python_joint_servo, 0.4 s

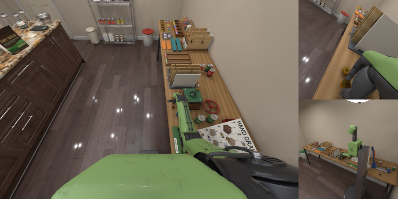R joints 17 6 66 -47 9, 580 -218 33, 0 0 -100, 99 -15 0, 9, tips 16 30 124, 16 63 125, 7 45 63, -10 43 55. Torso joints 922. Base. Head 0 58. Camera 119 0 803, 53 0 -85, 0 -100 0
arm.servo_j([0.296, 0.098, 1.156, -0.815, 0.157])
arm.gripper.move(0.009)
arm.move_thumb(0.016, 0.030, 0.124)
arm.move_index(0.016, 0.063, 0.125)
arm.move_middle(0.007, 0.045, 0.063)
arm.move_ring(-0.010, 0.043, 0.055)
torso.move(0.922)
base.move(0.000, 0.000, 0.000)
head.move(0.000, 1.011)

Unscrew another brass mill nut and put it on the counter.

arm.servo_j([0.312, 0.095, 1.072, -0.744, 0.152])
arm.gripper.move(0.000)
arm.move_thumb(0.017, 0.040, 0.122)
arm.move_index(0.017, 0.052, 0.122)
arm.move_ring(-0.010, 0.043, 0.056)
